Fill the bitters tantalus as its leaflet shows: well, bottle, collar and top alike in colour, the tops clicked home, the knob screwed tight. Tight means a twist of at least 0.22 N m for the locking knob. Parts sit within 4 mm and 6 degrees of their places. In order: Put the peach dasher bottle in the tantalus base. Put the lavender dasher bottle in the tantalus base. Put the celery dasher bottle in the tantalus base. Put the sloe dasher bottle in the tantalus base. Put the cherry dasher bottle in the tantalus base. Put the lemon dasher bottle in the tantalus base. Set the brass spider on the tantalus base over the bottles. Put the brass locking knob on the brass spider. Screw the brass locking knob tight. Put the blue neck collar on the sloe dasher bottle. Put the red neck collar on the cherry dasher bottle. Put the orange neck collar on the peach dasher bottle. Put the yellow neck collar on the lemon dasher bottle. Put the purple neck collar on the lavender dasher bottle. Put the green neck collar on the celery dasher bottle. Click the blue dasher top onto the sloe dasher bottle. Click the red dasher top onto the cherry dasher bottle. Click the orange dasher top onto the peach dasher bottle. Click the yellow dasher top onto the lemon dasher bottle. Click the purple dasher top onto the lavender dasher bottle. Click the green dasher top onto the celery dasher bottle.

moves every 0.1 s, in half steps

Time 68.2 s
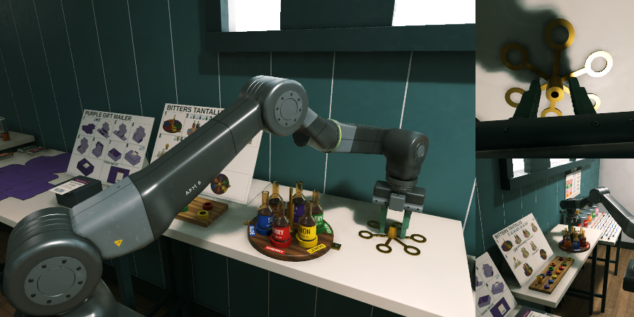C521 R594620426500600500587500451038e513528396

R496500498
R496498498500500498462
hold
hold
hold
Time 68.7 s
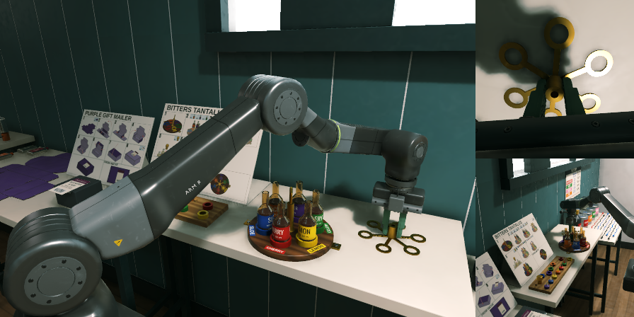C521 R594620426500600500587500451021e513528396

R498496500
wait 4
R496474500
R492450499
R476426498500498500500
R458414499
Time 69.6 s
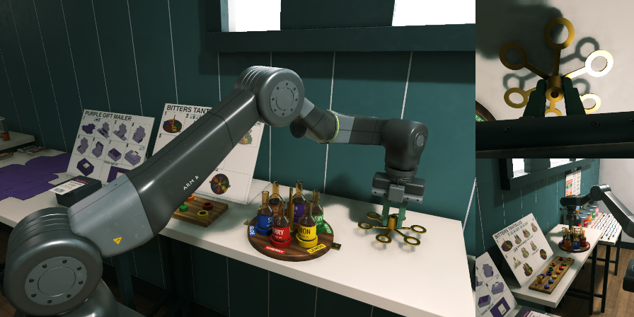C521 R592611426500600500587500451022e510522395

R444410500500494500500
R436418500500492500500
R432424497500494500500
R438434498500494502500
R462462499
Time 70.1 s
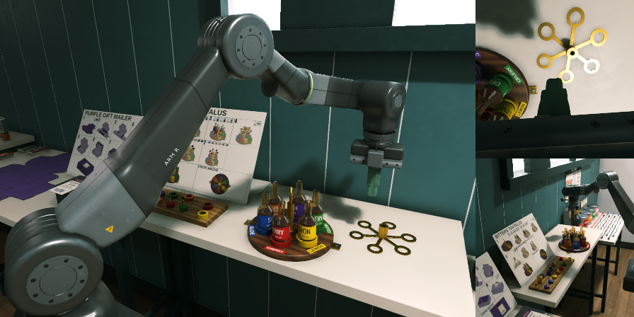C521 R576590426501600501590500456000e495501391

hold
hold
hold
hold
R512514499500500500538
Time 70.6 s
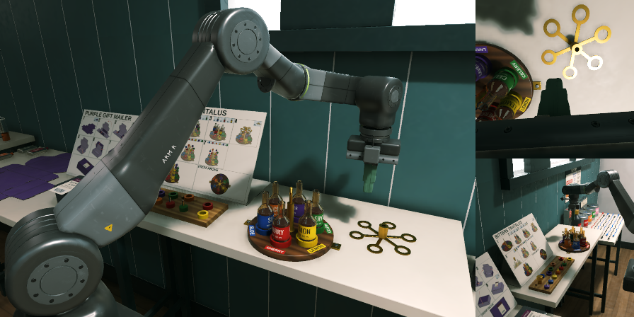C521 R575589426500600500590500457000e494500390

R530534500
R546554499
R552560500
R540558501
R524546500500500498500
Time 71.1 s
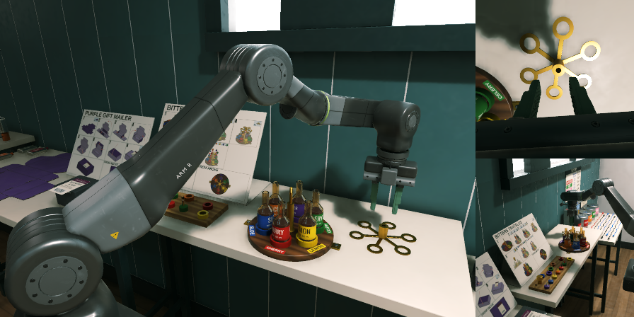C521 R587604426499600500590501457038e505514394

R510528499
R502514498
R498504500
hold
hold
hold
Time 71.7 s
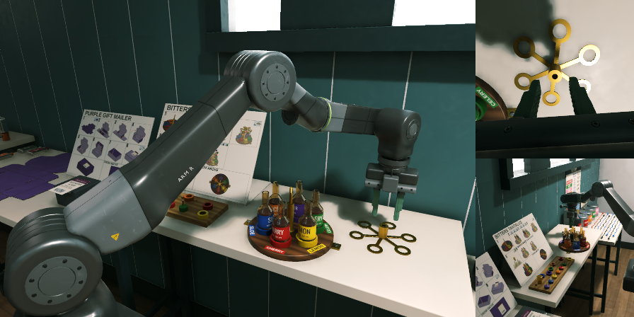C521 R588607426500600500590500457038e507517394

R498518500
R498538500
R498550500
R498546500
R496534498
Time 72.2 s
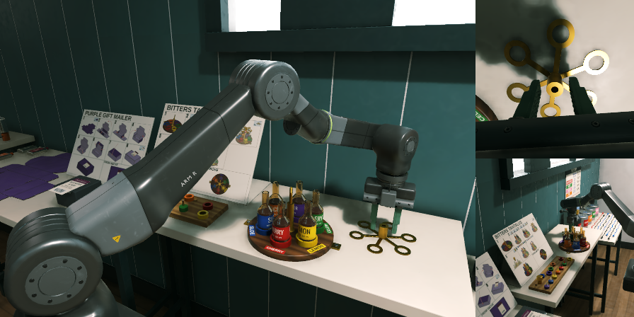C521 R588618426500600500590500457038e509521395

R496520498
R498508500
hold
hold
R496496500500500500462
hold
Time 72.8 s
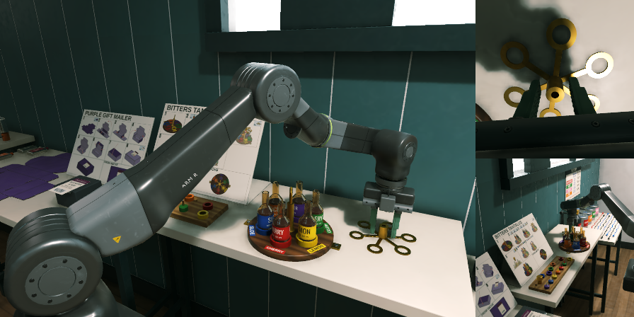C521 R588620426500600500590500457038e509522396

R498498498
hold
hold
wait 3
R496474500
R492446499
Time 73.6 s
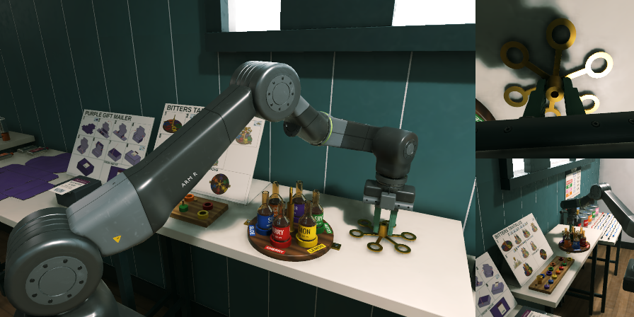C521 R588617426500600500590500456021e509521396

R476416498500498498500
R460402495500496500500
R448396494500494500500
R440402494500494500500
R432410497500494500500
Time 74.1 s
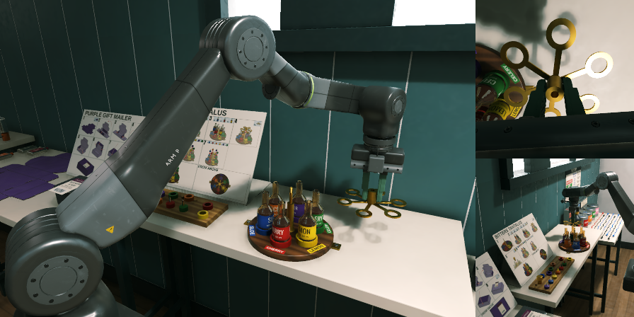C521 R576592425501600500592499460021e497503391

R422418499500494500500
R410434504500494502500
R399450509500494502500
R395464513500494500500
R393474517500492500500
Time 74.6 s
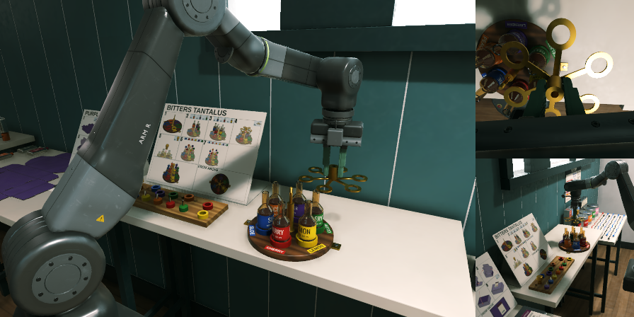C521 R551578427501600501594500466021e477485385

R393486517500492500500
R399496515500494500500
R419508511500496502500
R445518508
R472520504500498500500
